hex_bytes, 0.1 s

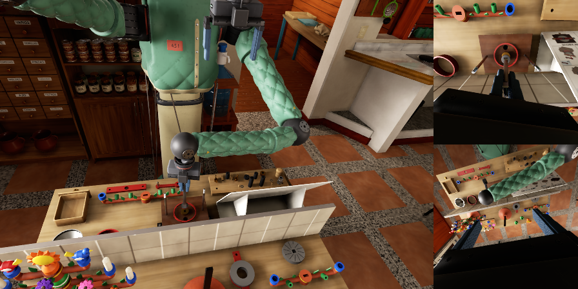R 55 232 622, 0 100 0, 98 0 21, 110. L -57 740 604, 0 100 0, 100 0 -5, 11. Base. Camera 975, 6 65 76, 100 -9 0

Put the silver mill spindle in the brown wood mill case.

8008008008008008000008067FF813800800800FEE800800800
